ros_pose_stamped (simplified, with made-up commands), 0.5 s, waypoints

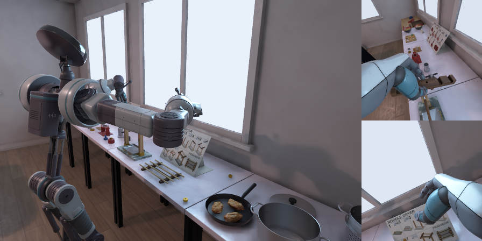R 616 -437 1237, 59 58 -57, 70 -71 0, 46, tips 21 25 153, 29 91 155, 5 91 155. L 724 262 1181, 29 -21 -93, -29 -95 12, 22, tips 22 -38 153, 31 -79 154, 6 -81 154. Base. Camera -675 -1155 1577, 83 50 -26, 53 -85 3
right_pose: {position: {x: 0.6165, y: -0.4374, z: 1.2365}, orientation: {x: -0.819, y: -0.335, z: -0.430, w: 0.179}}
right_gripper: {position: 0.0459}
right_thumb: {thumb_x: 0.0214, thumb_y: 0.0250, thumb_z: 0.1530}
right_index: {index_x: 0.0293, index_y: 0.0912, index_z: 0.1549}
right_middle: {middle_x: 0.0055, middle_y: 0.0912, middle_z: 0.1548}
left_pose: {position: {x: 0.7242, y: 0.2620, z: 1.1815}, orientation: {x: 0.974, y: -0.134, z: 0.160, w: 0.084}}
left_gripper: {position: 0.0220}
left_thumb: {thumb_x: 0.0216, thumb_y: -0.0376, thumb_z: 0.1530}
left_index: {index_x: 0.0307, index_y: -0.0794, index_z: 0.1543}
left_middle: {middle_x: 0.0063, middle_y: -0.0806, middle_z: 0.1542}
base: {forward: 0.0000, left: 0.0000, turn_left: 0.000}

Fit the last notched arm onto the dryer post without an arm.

right_pose: {position: {x: 0.6155, y: -0.4369, z: 1.2369}, orientation: {x: -0.819, y: -0.335, z: -0.430, w: 0.179}}
right_gripper: {position: 0.0466}
right_thumb: {thumb_x: 0.0215, thumb_y: 0.0242, thumb_z: 0.1532}
right_middle: {middle_x: 0.0055, middle_y: 0.0911, middle_z: 0.1544}
left_pose: {position: {x: 0.6895, y: 0.2495, z: 1.1534}, orientation: {x: 0.947, y: -0.146, z: 0.280, w: 0.052}}
left_gripper: {position: 0.0072}
left_thumb: {thumb_x: 0.0242, thumb_y: -0.0658, thumb_z: 0.1436}
left_index: {index_x: 0.0297, index_y: -0.0598, index_z: 0.1473}
left_middle: {middle_x: 0.0065, middle_y: -0.0712, middle_z: 0.1508}
base: {forward: -0.0001, left: 0.0003, turn_left: 0.000}
